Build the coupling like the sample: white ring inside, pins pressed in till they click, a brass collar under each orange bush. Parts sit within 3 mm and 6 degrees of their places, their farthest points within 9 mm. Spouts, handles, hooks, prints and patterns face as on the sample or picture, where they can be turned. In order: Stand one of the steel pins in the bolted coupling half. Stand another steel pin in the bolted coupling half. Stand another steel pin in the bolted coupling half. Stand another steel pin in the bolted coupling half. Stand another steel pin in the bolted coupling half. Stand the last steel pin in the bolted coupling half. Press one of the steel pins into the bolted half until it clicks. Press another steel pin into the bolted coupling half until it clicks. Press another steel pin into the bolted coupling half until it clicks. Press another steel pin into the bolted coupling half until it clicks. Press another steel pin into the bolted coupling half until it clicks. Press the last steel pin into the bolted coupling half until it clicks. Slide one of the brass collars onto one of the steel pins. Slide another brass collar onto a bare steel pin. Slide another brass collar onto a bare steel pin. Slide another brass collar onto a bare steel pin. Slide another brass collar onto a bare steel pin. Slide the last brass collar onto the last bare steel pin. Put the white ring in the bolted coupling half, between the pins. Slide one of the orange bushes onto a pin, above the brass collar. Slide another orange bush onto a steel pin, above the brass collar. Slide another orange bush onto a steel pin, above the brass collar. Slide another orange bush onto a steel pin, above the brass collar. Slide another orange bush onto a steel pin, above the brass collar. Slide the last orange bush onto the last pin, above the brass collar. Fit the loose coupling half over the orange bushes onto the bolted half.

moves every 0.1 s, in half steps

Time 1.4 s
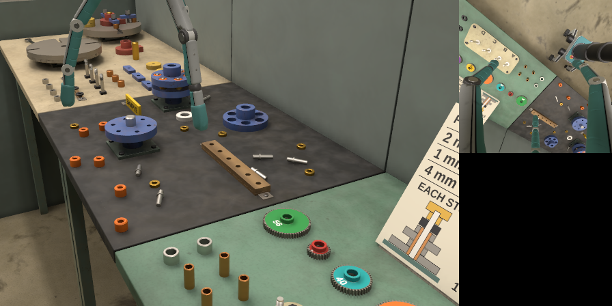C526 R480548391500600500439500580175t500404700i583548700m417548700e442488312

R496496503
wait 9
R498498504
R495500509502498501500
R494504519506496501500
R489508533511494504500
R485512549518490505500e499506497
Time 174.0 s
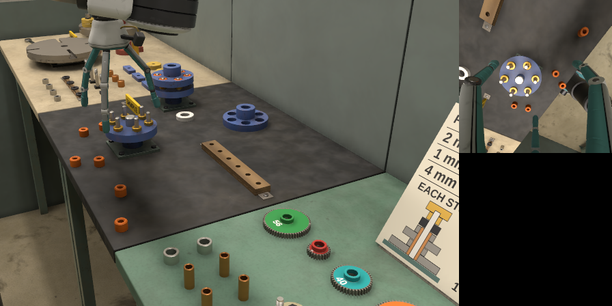C526 R440602515501600500412501452175t500404700i583548700m417548700e478526432

hold
R511496522t500505500i495497500m505497500
R523496545t500511500i490494500m510495500
R540494572t500512500i490494500m510494500
R549496589t500512500i491495500m509495500
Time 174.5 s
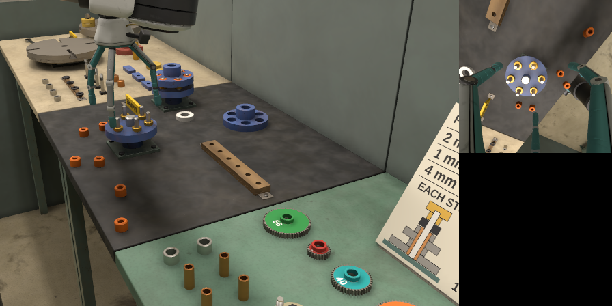C526 R443602518501600500412501452161t500413700i575543700m425544700e478526435

R558498602t500512500i491495500m510494500e493488571
R565498611t500512500i491495500m509494500
R568500617t500512500i491495500m509494500
R571500624t500512500i491494500m510495500
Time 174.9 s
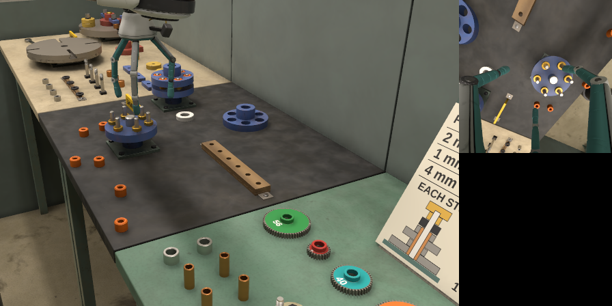C526 R454602536500600500412500452128t500431700i562536700m438535700e476524448

R570502623t500512500i491494500m510495500
R569502620t500512500i490494500m510495500
R566502613t500512500i490495500m510494500
R560502603t500512500i490495500m510494500
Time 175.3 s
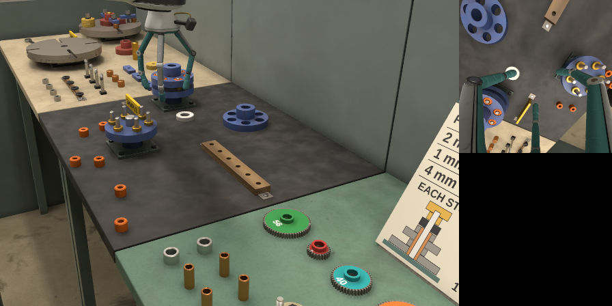C526 R465602555500600499412500452097t500448700i549528700m451528700e471524464

R548504583t500512500i490494500m510494500
R534504562t500512500i490494500m510494500
R524504543t500505500i490494500m510494500
R518502533t500504500i495498500m504497500
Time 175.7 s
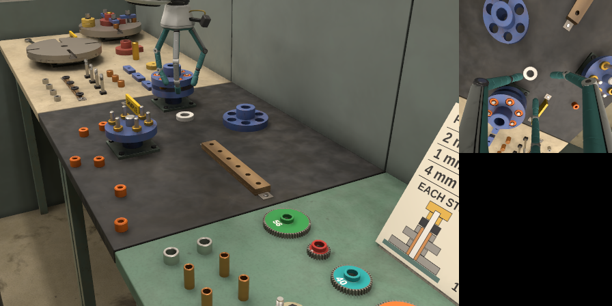C526 R471603566500600500412500452070t500462700i538522700m463521700e465524475

R513500523i495497500m504498500
Rt500505499i496498499m504498499
R499498506500500500500t500508498i491494498m510495498
Rt500499500i499499500m501500500
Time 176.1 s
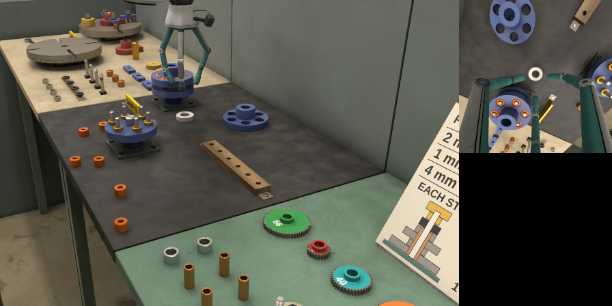C526 R474604570500600500412500452054t500468699i530517699m471517699e464524478

Ri502501501m497501501
R497498501
hold
R497510501
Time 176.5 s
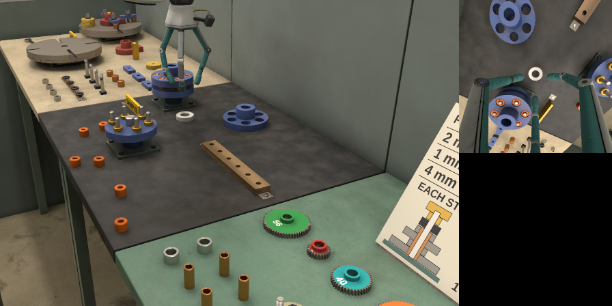C526 R474604570500600500412500452059t500464699i531518700m468518700e464524478

R497532501e494510506
R497552501
R497564501
R497556501
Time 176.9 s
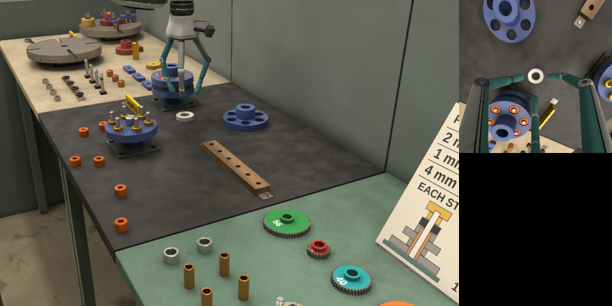C526 R474612570500600500412500452059t500464699i531518700m468518700e463527479

hold
R497516501
hold
hold
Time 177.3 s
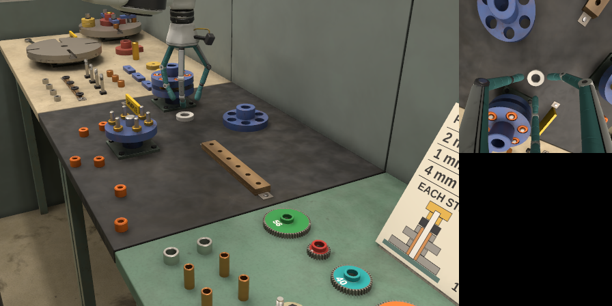C526 R474615570500600500412500452059t500464699i531518700m468518700e462529479

hold
R496512500
R496528500
R496542500
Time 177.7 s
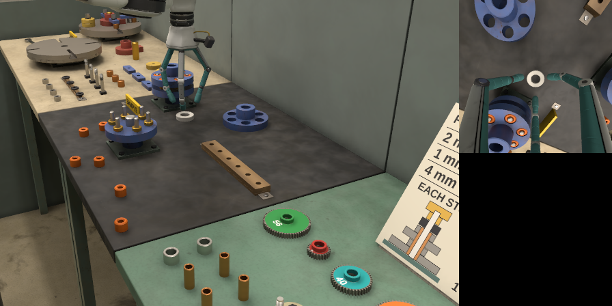C526 R474617570500600500412500452059t500464699i531518700m468518700e462530479

R496548500
R497546501
R497540501
R498528499
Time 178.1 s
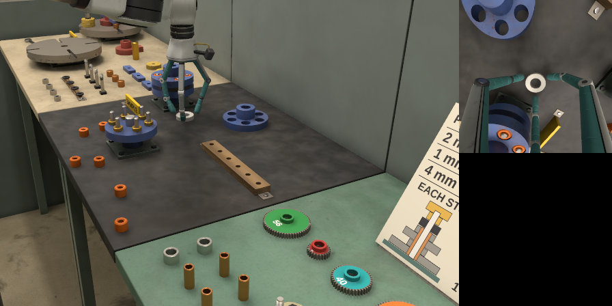C526 R473625570500600500412500452059t500464699i531518700m468518700e460534480

hold
hold
Rt500503500i497499500m503499500
Rt500508500i492496500m508496500
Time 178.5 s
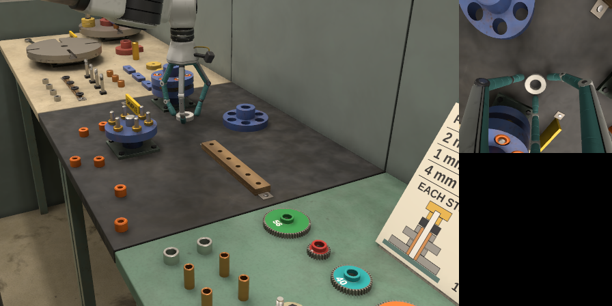C526 R474626570500600500412500452058t500465699i531518700m469518700e460535480

Rt500512500i489494500m511494500
Rt500502499i496498499m504498499
Rt500506498i492495497m508495497
Rt500508498i489493497m511494497
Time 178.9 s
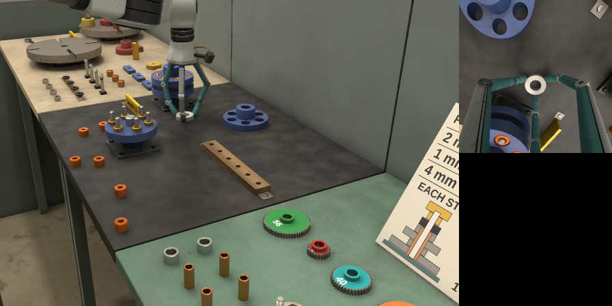C526 R474626570500600500412500452043t500472699i524514699m476514699e460535480

Rm510495498
Ri490494498
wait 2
R496474500
R494450494
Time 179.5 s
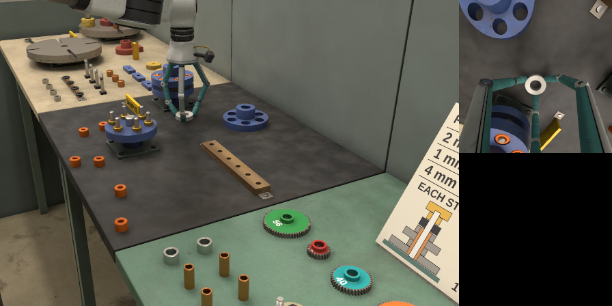C526 R473625570500600500412500452042t500473699i524514699m476514699e460535480

R482424474e534460464
R467412448
R447414418
R434422395
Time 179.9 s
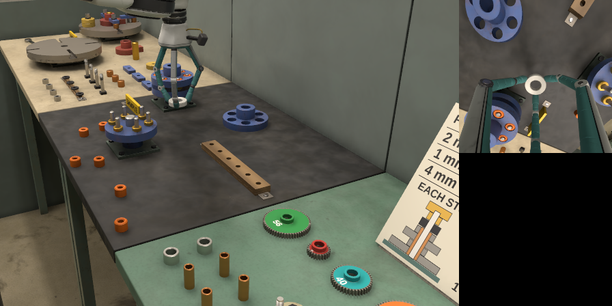C526 R469612562501600500412501452042t500473699i524514699m476514699e466529472

R425432379
R423436374
R422438373e538472393
R421440374e532470396
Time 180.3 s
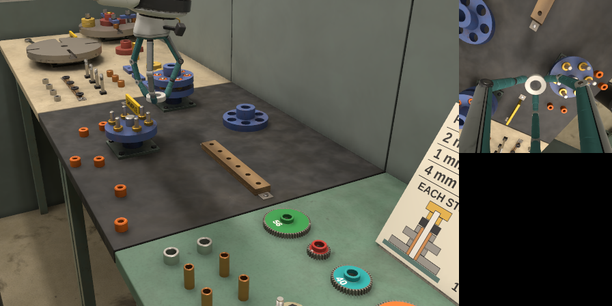C526 R457602542501600501412501452042t500473699i524514699m476514699e474525454

R421448377
R427462387
R446496416
R465524451
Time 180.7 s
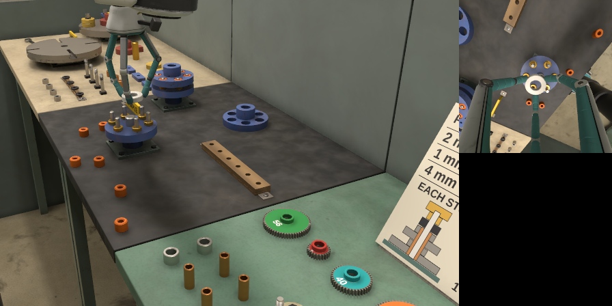C526 R448597526501600501412501452042t500473699i524514699m476514699e478522440

R484532480
Ri490494497m509494497
hold
hold
hold
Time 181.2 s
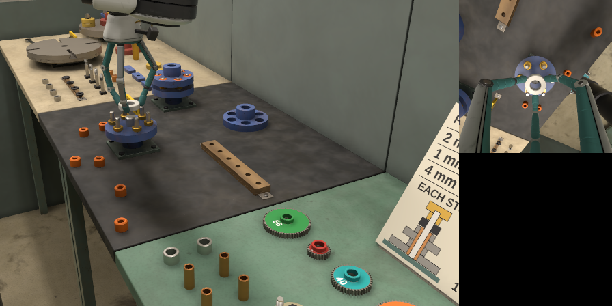C526 R446601524500600500412500452042t500473699i524514699m476513699e478525438

R497508501
R497516501
R497522501
R497524501
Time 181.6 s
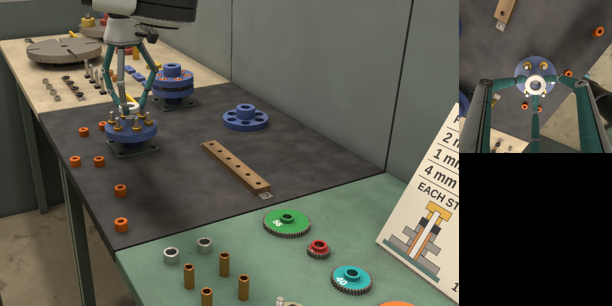C526 R446603524500600500412500452042t500473699i524514699m476513699e477526438

R497520501
R498518499
R498516499
R498518499
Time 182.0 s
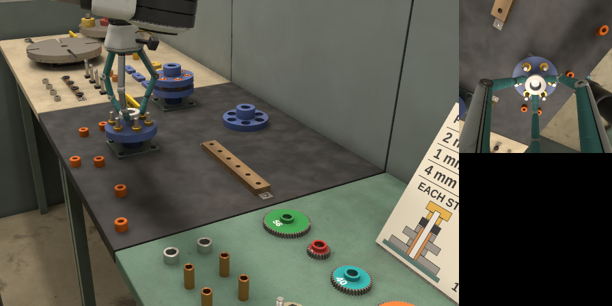C526 R446607524500600500412500452042t500473699i524514699m476513699e477528438

R499520502
R497522501
R496522503
R497520501
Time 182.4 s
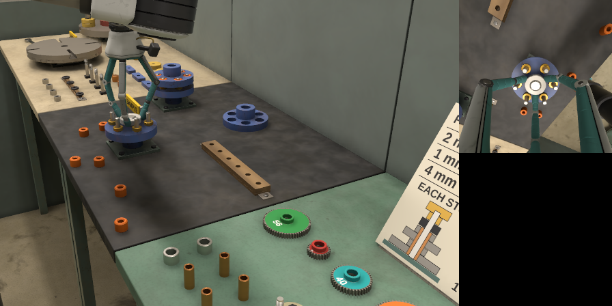C526 R446610524500600500412500452042t500473699i524514699m476513699e477530438

R497512501
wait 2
R497500501t500506499i493495498m507496498
Rt500502500i498498500m502499500
Rt500499500i501500500m499500500
Rt500499500i501501500m499501500
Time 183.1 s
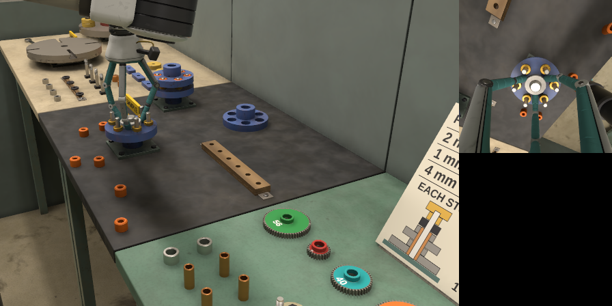C526 R446612524500600500412500452045t500471699i524514699m475514699e477531438

Rt500498500i502501500m498501500
Rt500498500i502502500m498501500
Rt500496500i504502500m497502500
Rt500496500i504502500m496502500
Ri504502500m496502500
Rt500498500
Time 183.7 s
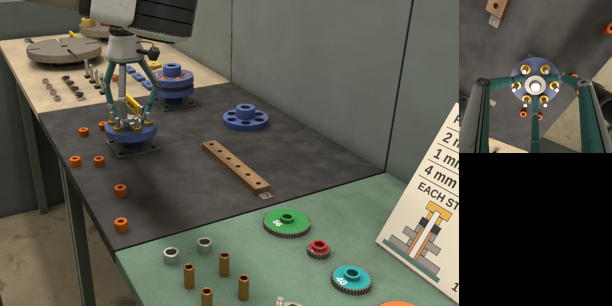C526 R446612524500600500412500452054t500467699i529517699m471516699e477531438

R497496501t500496500i505503501m496503501
R497480501t500495500m496503501
R498460499t500501501i500500501m501501501
R501436489t500510500i491495500m508496500
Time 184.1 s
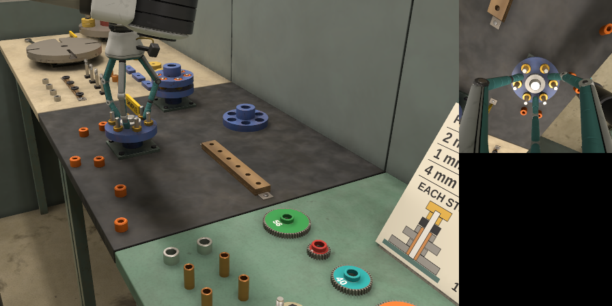C526 R446609524500600500412500452058t500465700i531518700m469518700e477530438

R504424477t500512500i489494500m511494500
R506432464t500503499i496498499m504497499
R506448460t500507499i491495498m509494498
R503470470t500499500i500499500m500499500
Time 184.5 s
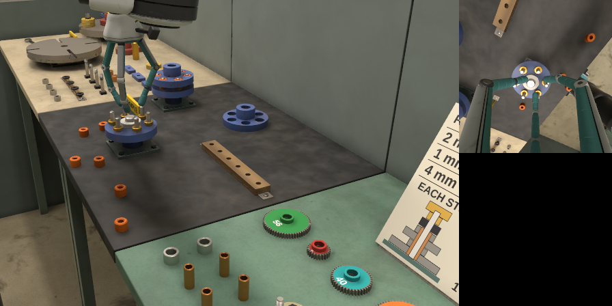C526 R447599518500600500412500452034t500476699i520512699m480511698e478524433

R501484482t500504499i495497499m505497499
Rt500500501i501500501m499501501
Rt500503500i496498500m504498500
Rt500506499i492495498m508496498
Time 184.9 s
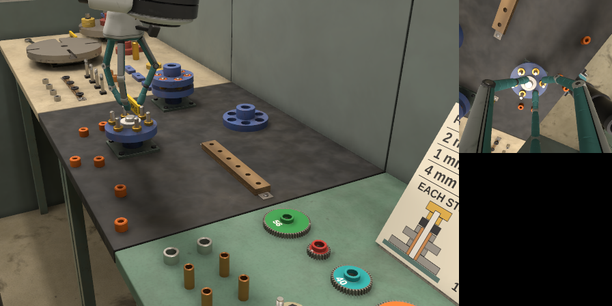C526 R448598517500600500412500452030t500477699i518510699m482510699e478523431

Rt500499500i502501500m499501500
Rt500497501i505503501 B496501500
Rm494503502 B483500500
B467499501
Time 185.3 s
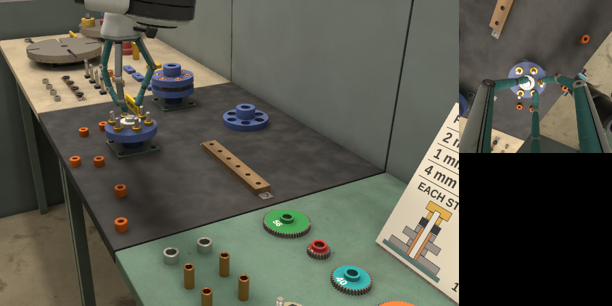C526 R445598515500600500412499452034t500476699i521512699m480512699e476523430

B456498501
B456498501
B465498501
B481499501
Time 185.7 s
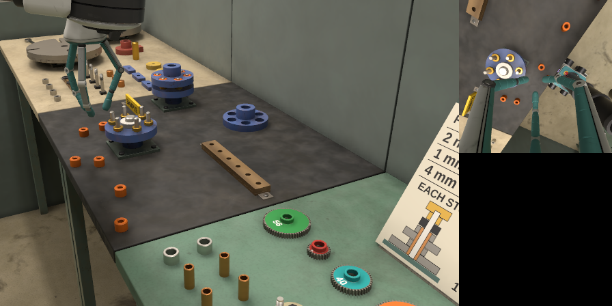C526 R430597506500600500413500451035t500476699i521512699m479512700e462523421

hold
hold
hold
hold
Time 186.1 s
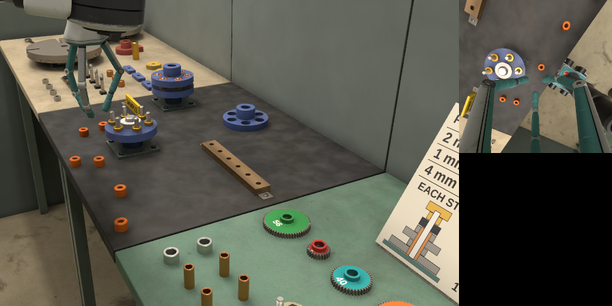C526 R430598507500600500413500452035t500476699i521512699m479512700e461523421

hold
hold
R499518493
R501540485
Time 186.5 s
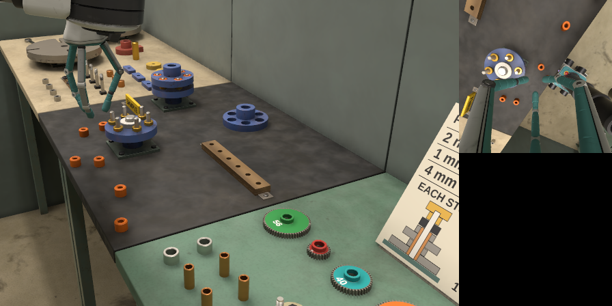C526 R430599506500600500413500451035t500476699i521512699m479512700e461523421

R504570472
R507590467
R507590467
R504574472
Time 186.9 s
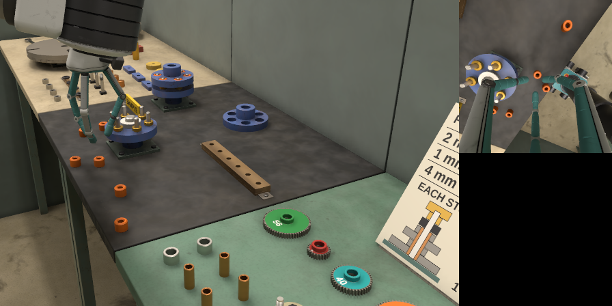C526 R431612501500600500413500451035t500476699i521512699m479512700e460530416

R502546483
R500522491
R499508497
hold
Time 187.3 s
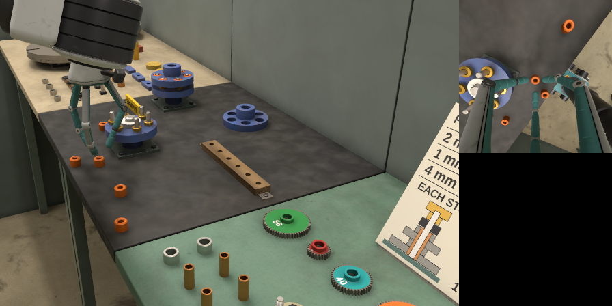C526 R432617500500600500413500451035t500476699i521512699m479512700e459533413

R496500500500502500500
hold
R497498501
hold
hold
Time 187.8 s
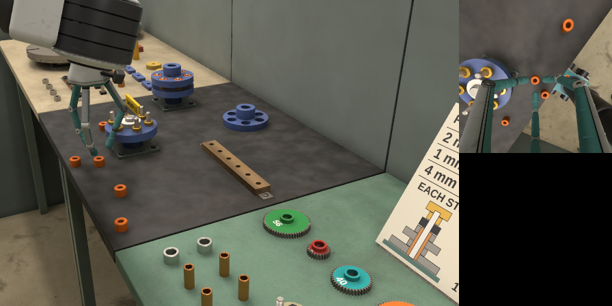C526 R432617500500600500412500452035t500476699i521512699m479512700e459533413

hold
R499496502
hold
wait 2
R497516501
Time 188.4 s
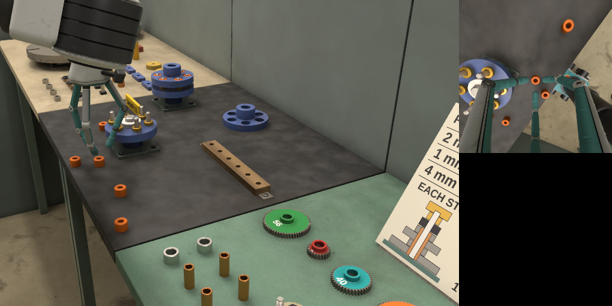C526 R432617500500600500412500452035t500476699i521512699m479512700e459533413

R497532501
R496546500
R496544503
R497532501
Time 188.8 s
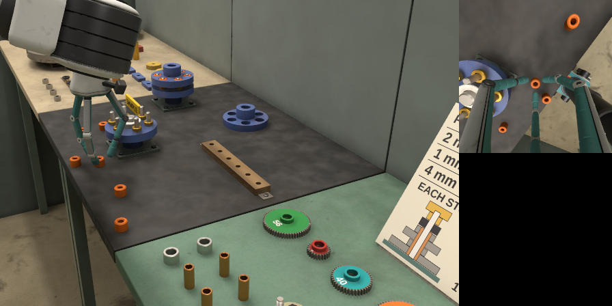C526 R432622500500600500412500452035t500476699i521512699m479512700e458536414

hold
R497504501
Rt500503500i498499500m503499500
Rt500508500i493496500m508496500
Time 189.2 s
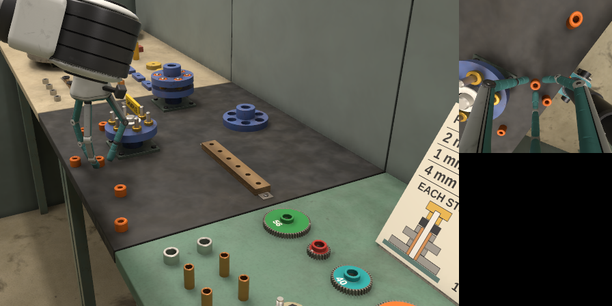C526 R432625500500600500412500452032t500478699i520511699m481511700e458537414

Rt500502499i498499499m503499499
Rt500508498i490494497m510494497
Rt500504500i497498500m503498500
Rt500498501i502501501m498501501
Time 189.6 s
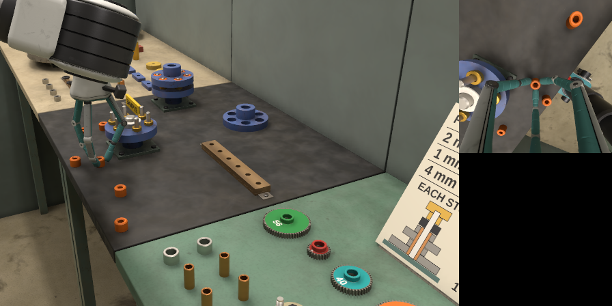C526 R432625500500600500412500452021t500483699i515509699m486508699e458537414

Rt500504499i494496498m507496498
Rt500512495i484491493m517490493
Rt500519493i476486490m524486489
Rm522487491
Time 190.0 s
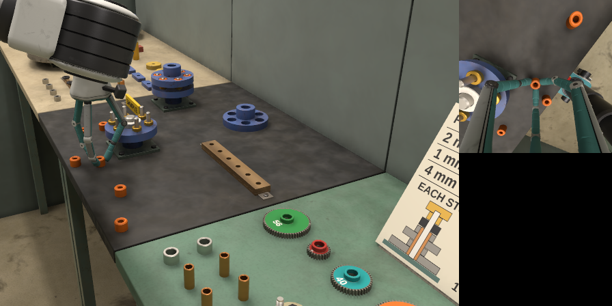C526 R432625500500600500412500452017t500484698i513508698m489507698e458537414

Ri478486491m521487491
Ri479486491
hold
hold
R499476502t500527489i467478483m533480483
